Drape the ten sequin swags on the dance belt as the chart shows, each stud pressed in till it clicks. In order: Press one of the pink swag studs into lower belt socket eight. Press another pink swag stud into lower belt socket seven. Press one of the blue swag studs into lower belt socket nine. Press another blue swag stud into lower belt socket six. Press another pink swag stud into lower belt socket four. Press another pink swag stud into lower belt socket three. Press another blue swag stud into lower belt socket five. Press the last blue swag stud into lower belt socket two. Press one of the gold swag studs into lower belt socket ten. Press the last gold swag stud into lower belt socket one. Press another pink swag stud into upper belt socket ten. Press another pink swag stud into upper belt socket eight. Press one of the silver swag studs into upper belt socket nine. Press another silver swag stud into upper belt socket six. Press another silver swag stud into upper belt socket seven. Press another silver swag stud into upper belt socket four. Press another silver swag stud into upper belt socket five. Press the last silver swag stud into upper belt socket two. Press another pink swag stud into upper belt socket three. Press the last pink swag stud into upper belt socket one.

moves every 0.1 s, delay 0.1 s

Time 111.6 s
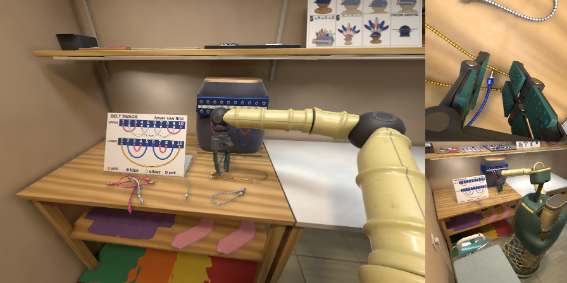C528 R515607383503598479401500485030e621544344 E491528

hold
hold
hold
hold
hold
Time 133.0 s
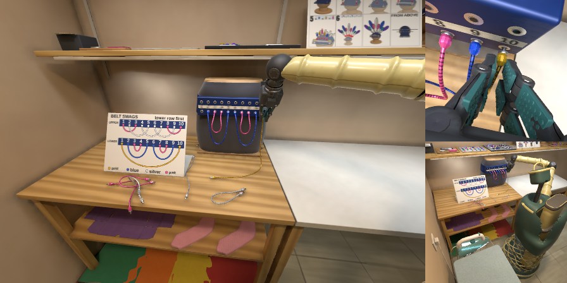C528 R565554414506588547599501485012e646515303 E491528

R502501507
R502501505
hold
hold
R501501502501501500510
R500500501
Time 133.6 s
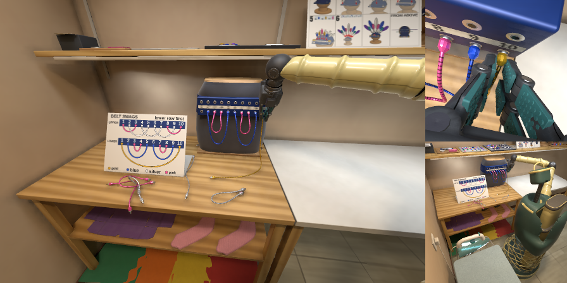C528 R565554415506588547599501485012e646514304 E491528

R499500499500500499500
hold
hold
hold
hold
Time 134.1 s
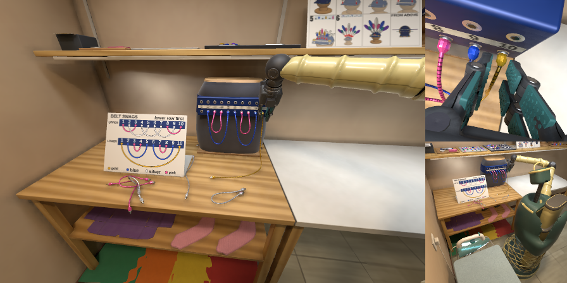C528 R565554415507588547599500485022e646514303 E491528

hold
hold
hold
hold
R499493494e503502499
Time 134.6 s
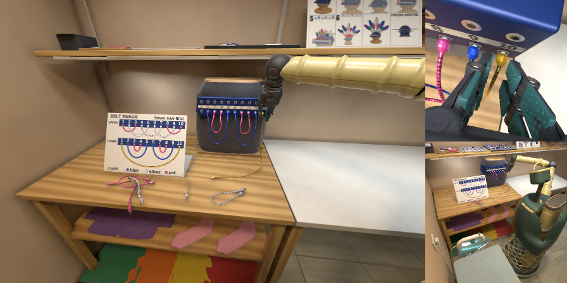C528 R565554415507588547599500485022e646514303 E491528

R497486487500499500500
R489485475499491496500
R479489465497482491506
R469503461495473486500
R463517462493466483500e494496505
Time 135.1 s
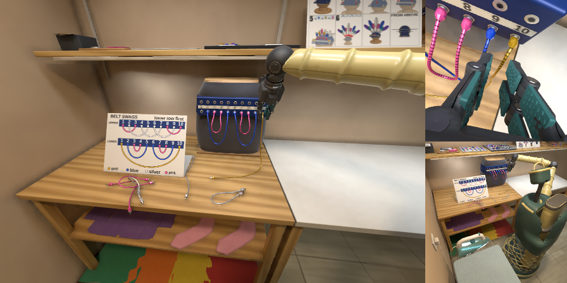C528 R560549405506588546600494499025e647512300 E491528

R461526464492462482500e491499511
R461530466492461483500e488498513
R460536470490462485500e485500519
R460541475488463487500e481502525
R462548484487466490500e479506530
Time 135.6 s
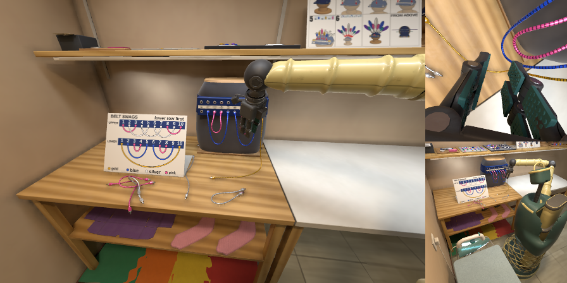C528 R539563386505592538571470564028e641511306 E491528

R464551490486469493500e476511534
R466554495485472496500e475516537
R468555499485474498500e475520538
R470553501486475499500e475523537
R473548501487477500500e477525534
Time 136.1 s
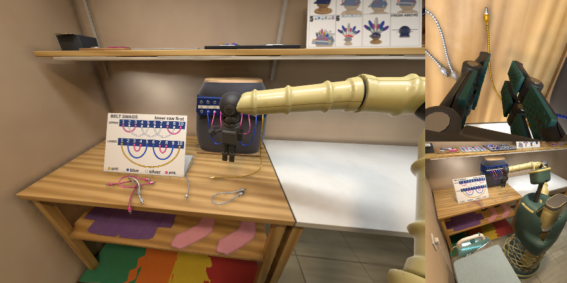C528 R520591381502599515520485597028e628517324 E491528

R480536501490483501500e483521525
R487523500494490501500e490514515
R494511500498495501500
hold
hold
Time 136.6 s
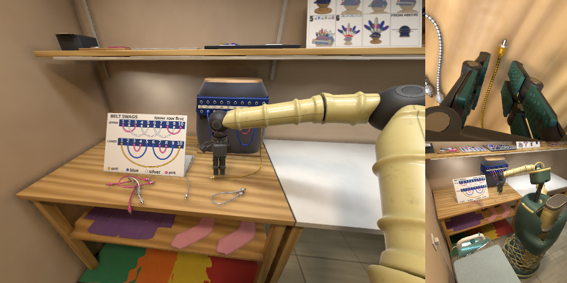C528 R511607381500600500493500600028e620525336 E491528

hold
R500506499500500500491
R500513499500501500500
R500519500
R500520500
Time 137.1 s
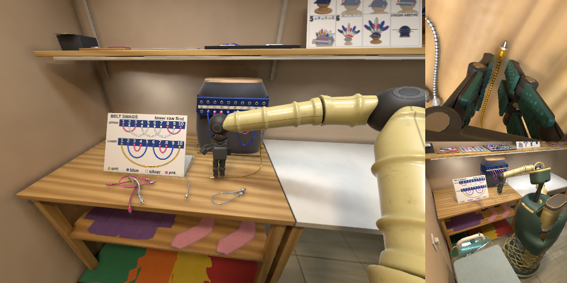C528 R511611381500600500493500600019e620526337 E491528

R500516499e500507504
R500510499e500506503
R500504500e500504502
hold
hold
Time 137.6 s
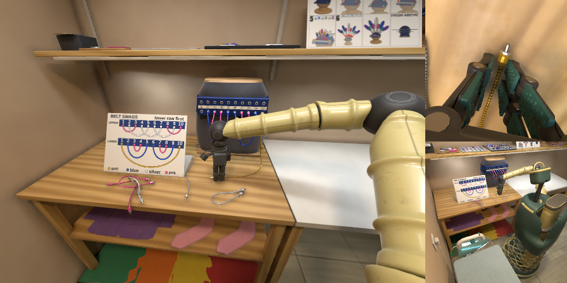C528 R511618381500600500493500600019e619529338 E491528

R500500500500500500481
hold
hold
hold
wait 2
R499492495
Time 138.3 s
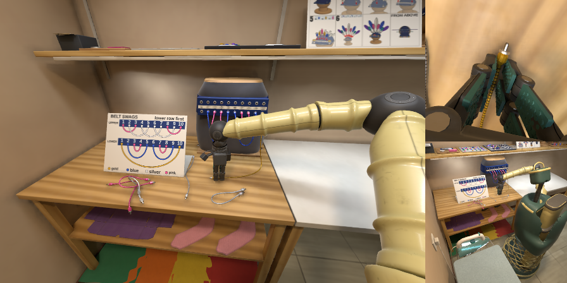C528 R511618381500600500493500600012e619530338 E491528

R498481491500502500500
R495464488501508500500e500481489
R491452488501517500500e496474487
R487453496502529500500e489469488
R484459506503539500500e481468490
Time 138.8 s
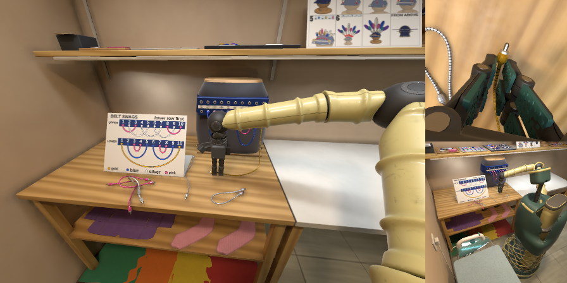C528 R509603376499600502507498600012e619522334 E491528

R483465512504543501500e478468490
R483467516506543502500e477469490
R483465520508543503500e475468489
R482463525510542504500e472468487
R480460532513540506500e470468486
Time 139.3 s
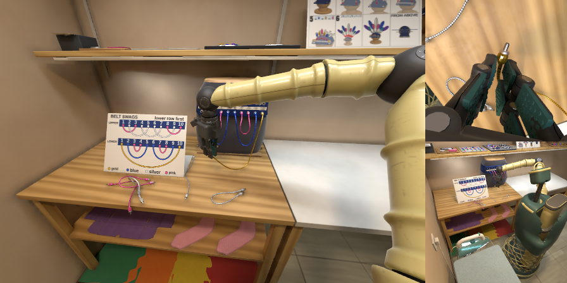C528 R500583384501599511576492564012e607504328 E491528

R480457538516538507500e467469485
R481459541517533508500e467473486
R483463542516527508500e469478489
R489473540512518506500e476488497
R496486535508510503500e485498504
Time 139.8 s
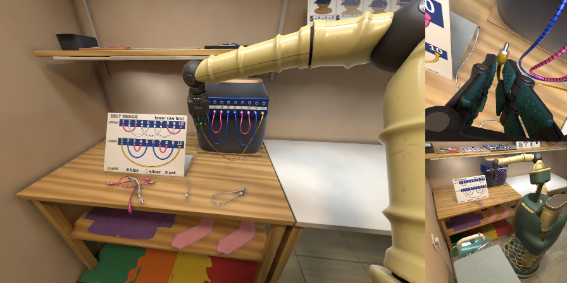C528 R490561404503594535600497501012e589489322 E491528

R500496529504504502500
R502500522
R502500511
R500500503
R500500500
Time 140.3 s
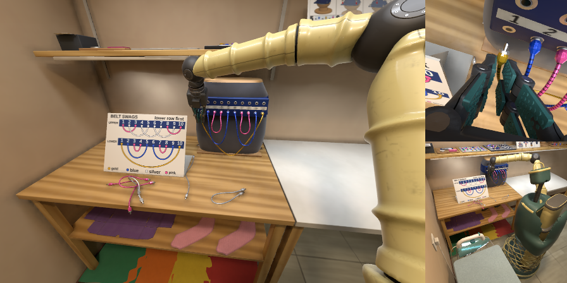C528 R490557418503591541600500491012e584490324 E491528

R500500500
hold
hold
R498498504500501500507
R498496508500502500500
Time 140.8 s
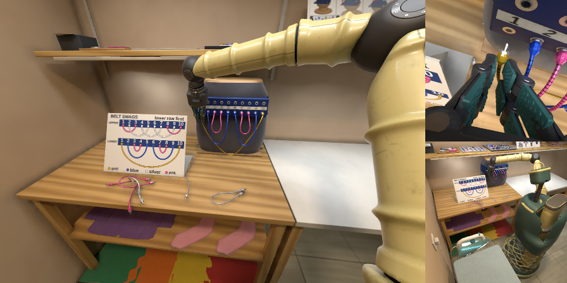C528 R490557418503591541600500492012e584490324 E491528

R498497508
R500499506
R500500503
hold
hold
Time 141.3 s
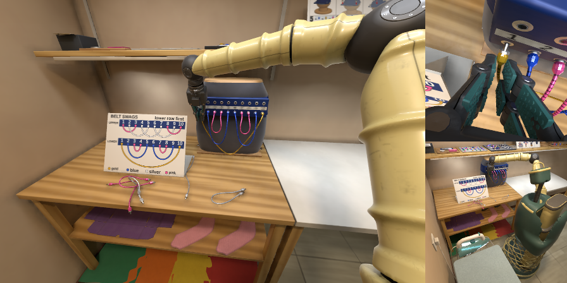C528 R489556421504591541600500490012e582490326 E491528

R500499501
hold
R500498501
R500497501
R500495501
R500493500
R500493501
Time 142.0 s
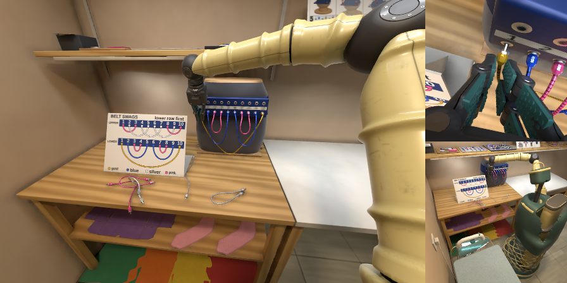C528 R489555421504591540599500490012e582490326 E491528

hold
hold
R500499501501500500490
hold
hold
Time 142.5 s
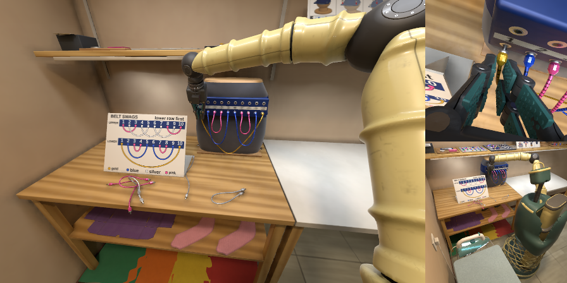C528 R489554421504591541599500490012e582490325 E491528

hold
hold
hold
hold
hold
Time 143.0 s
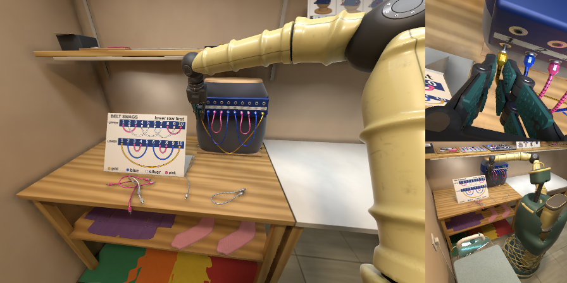C528 R489554421504591541600500490012e582490325 E491528

R499499501501501500500e499501502
R499499501501502500500e497501502
R499499502
R500499504
R500500505
R500500506
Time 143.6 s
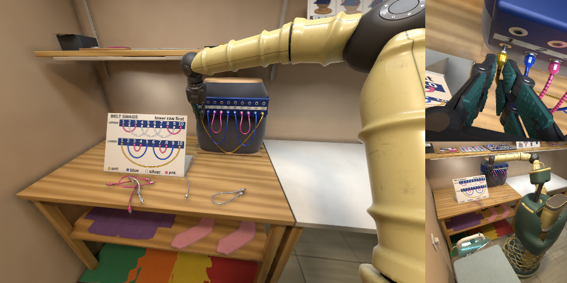C528 R489554422505591541599500488012e581490326 E491528

R500500507
R500500507
R500500505
hold
hold
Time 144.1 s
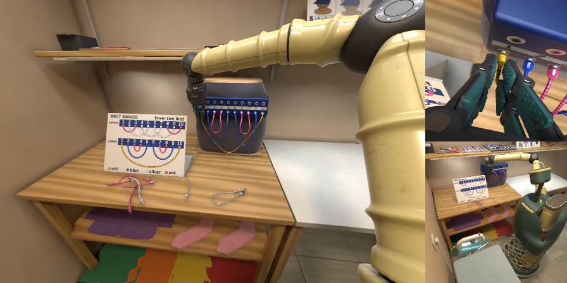C528 R489554424505591541599500488012e580490327 E491528

hold
hold
R500500502501500500510
R500500501
hold
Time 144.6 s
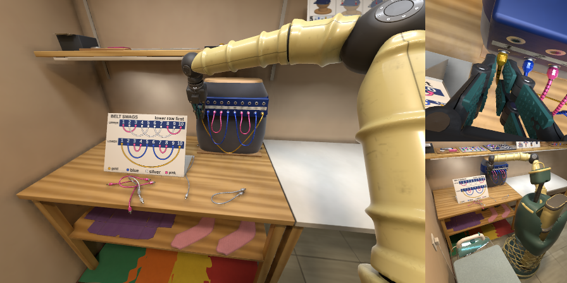C528 R490554424505591541599500488017e580490326 E491528

hold
hold
hold
hold
hold
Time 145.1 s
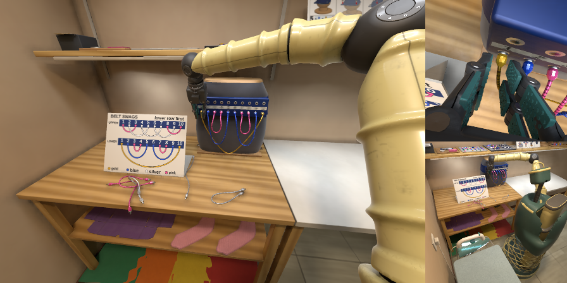C528 R490554424505591542599500488022e581490326 E491528

hold
hold
hold
hold
hold
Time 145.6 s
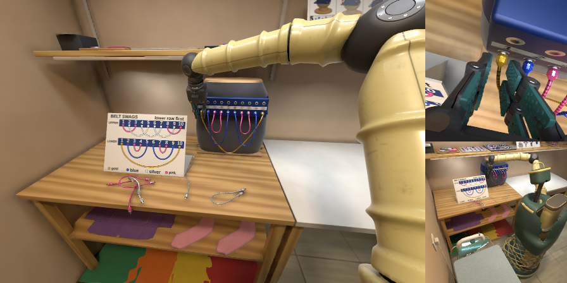C528 R489554424505591542599500488022e581490326 E491528

hold
hold
hold
hold
hold
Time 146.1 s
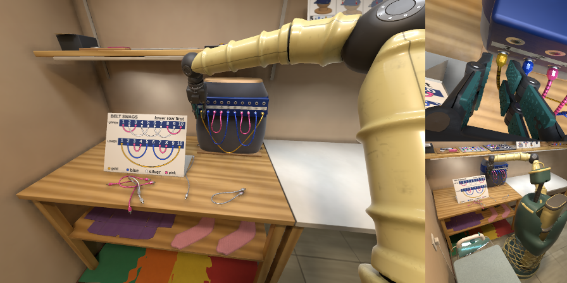C528 R489554424505591542599500488022e581490326 E491528

hold
hold
R499493494501500499500
R497487488502501500500
R491484475503505503500e502487485
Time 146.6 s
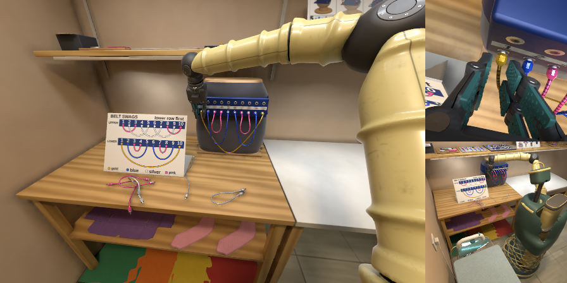C528 R489553423505591542599500488022e580489325 E491528

R483487464503510505506e499483481
R474502458501515509500e492484483
R467516456499520512500e486486487
R466524456497522514500
R465525456496522514500
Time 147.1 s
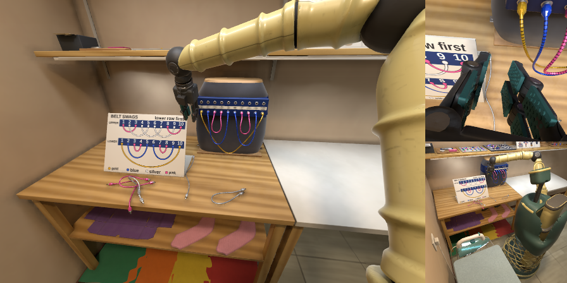C528 R478552404503590544593513466028e577481317 E491528

R465525457495523514500e477491491
R463527460494523514500e476494494
R462532466493522515500e475498501
R461537471491521515500e475503508
R460542480488519516500e476512517
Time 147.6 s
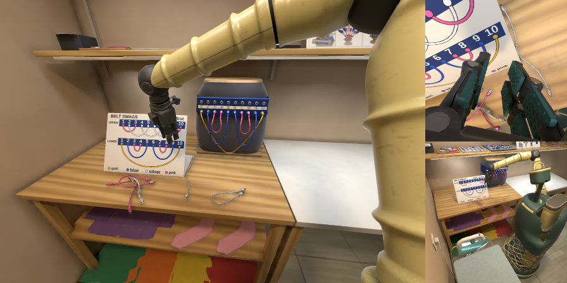C528 R458567382496593536564530429028e564476312 E491528

R460545488486518516500e479520526
R462547496485516516500e483528534
R463547501484515515500e486535539
R464547503484513514500e487539540
R467543503485511513500e490538536
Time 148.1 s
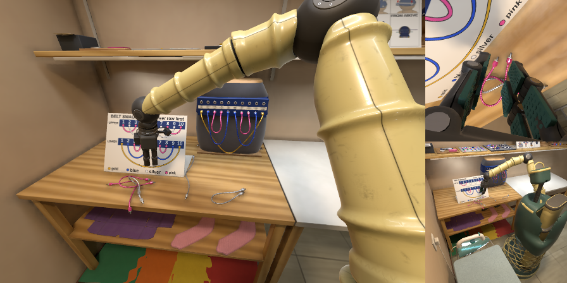C528 R437591376478596516527521406028e551488326 E491528

R476531502489509510500e494530527
R485518502493506506500e497521517
R493508501
hold
R500500500500500501500
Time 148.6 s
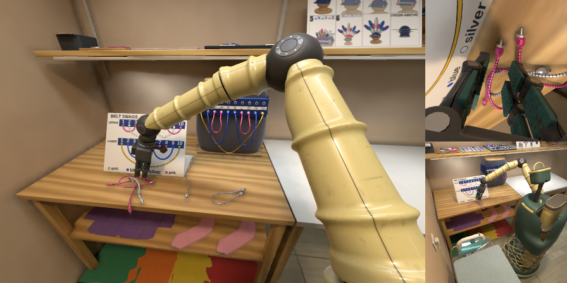C528 R425606376466594503511507401028e547501338 E491528

R500500500
R499501501500499500491
R497504501499496498500
R496509500498493495500
R494516500497492494500
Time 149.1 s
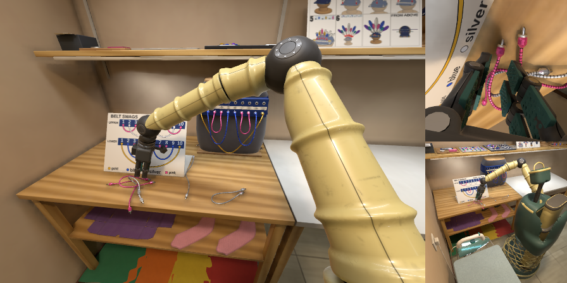C528 R425607377467594501514506401019e547503340 E491528

R492519500496492494500
R494515500497494497500e489517511
R496510499499498499500e496509506
R499504499
hold
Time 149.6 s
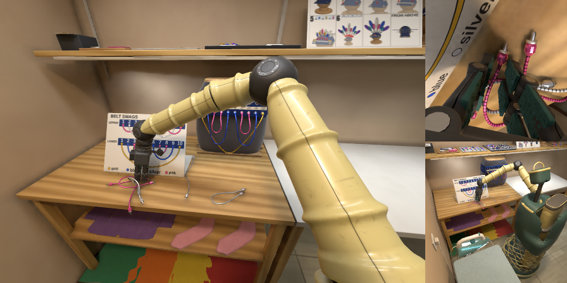C528 R422615377474596493525500403019e540511345 E491528

R500500500
R500500500501500500481
hold
R500500500500500500500
hold
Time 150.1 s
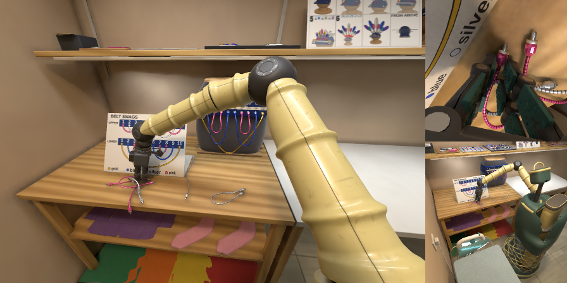C528 R422615377475597494525501403012e540511345 E491528

hold
hold
hold
hold
hold
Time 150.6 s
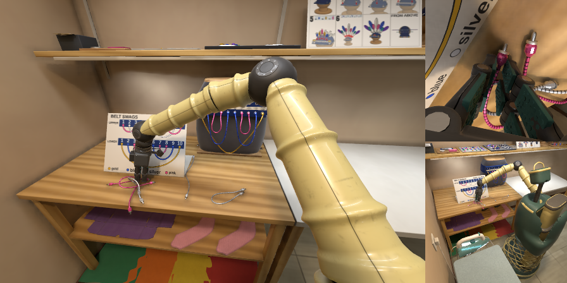C528 R422615377475597494525500403011e540511345 E491528

hold
hold
hold
R500498500
R500491500
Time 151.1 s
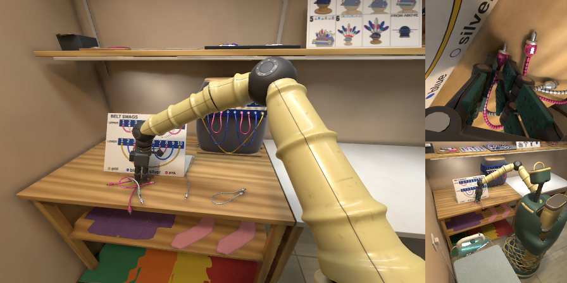C528 R422615377475597494525500403011e540511345 E491528

R500481500500499500500
R502466499502496499500e508488492
R506453500505491498500e511482488
R513445500510481496500e513476484
R519442501514471493500e514474482
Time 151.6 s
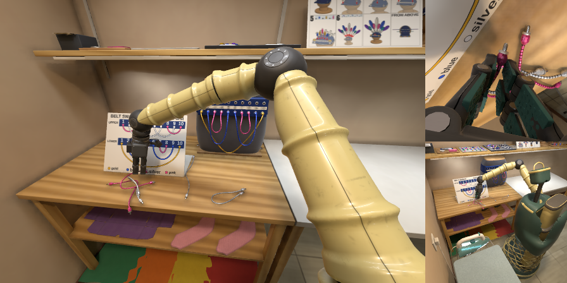C528 R423601377476597496532504405011e543505341 E491528

R519442501516466490500e511476481
R517442501516465488500e507478481
R512440501515465487500e501479481
R507439501513466486500e495481481
R502442501511469485500e490484483
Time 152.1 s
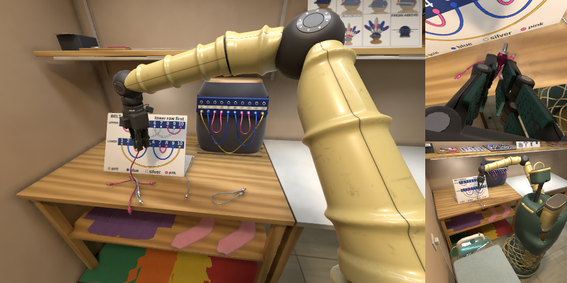C528 R433568378491599514582516445011e550492331 E491528

R500447501510473486500e489487485
R500461500507480489500
R500476500504487493500
R499489501
R499497501501498499500
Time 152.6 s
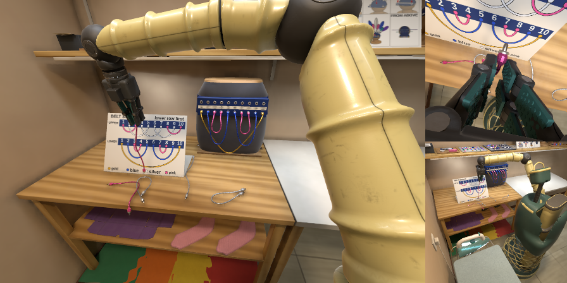C528 R433544378503596527599501487011e545486324 E491528

R500500500
R500500499500500500500
hold
hold
hold
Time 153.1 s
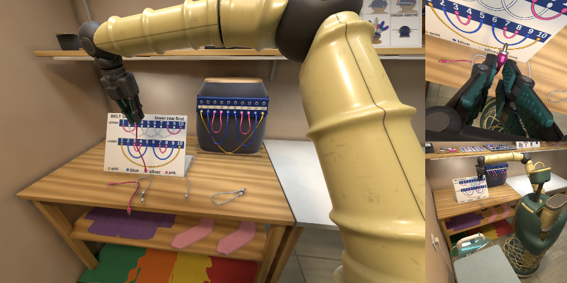C528 R433543378503596528599500489011e545485323 E491528

hold
hold
hold
hold
hold
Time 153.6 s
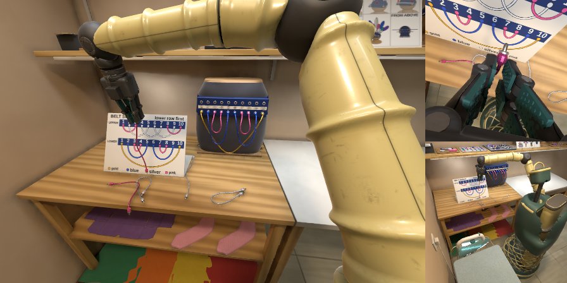C528 R433543378503596528599500489011e545485323 E491528

hold
hold
hold
hold
hold
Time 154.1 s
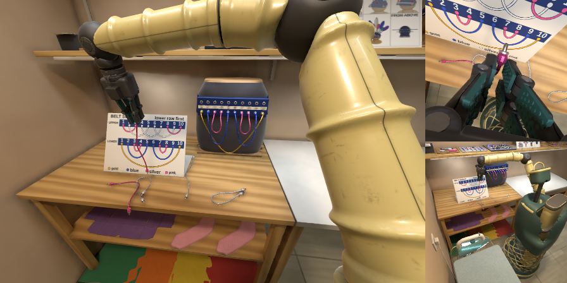C528 R433543378503596528599500489011e545485323 E491528

hold
hold
hold
hold
hold
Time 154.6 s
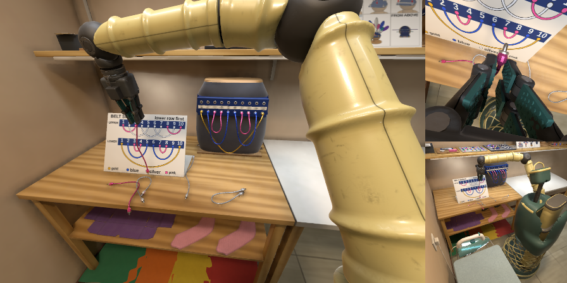C528 R433543378503596528599500489011e545485323 E491528

hold
hold
R509499499501500500500
R521498498502500500500e521495497
R538495496503500500500e537492494
R552494495504500499500e549490489
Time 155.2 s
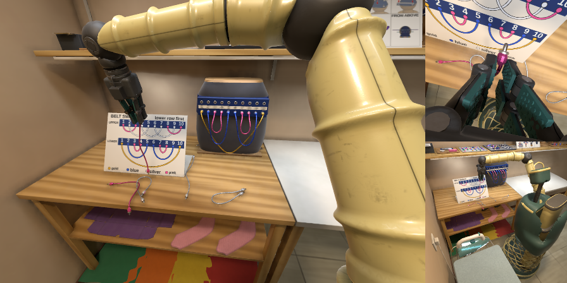C528 R438543377503595530599500489011e550484322 E491528

R560493493505501499500e557490485
R563492492505501499500e559492482
R563493493504500498500e559495480
R564494495504500498500e558499480
R564495499504501499500e558504482
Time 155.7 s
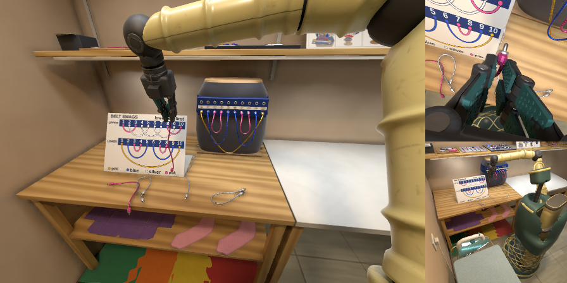C528 R470539374504592539599501489011e581479313 E491528

R564497503503501499500e556509484
R563500509e553514487
R562503515501501499500e551519489
R562504518e549521490
R561504518e547523490
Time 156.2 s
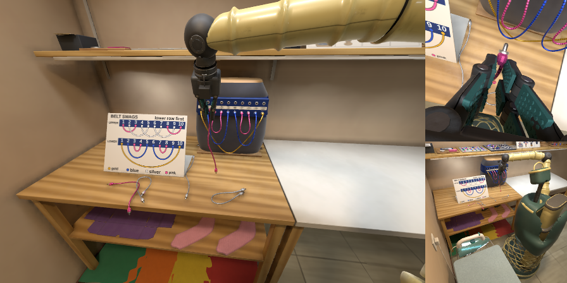C528 R505539377505590543599501488011e612486305 E491528

R561504518e545525489
R561504516e544527487
R563504510501500499500e545528483
R564502503e546529479
R561500494e544531476
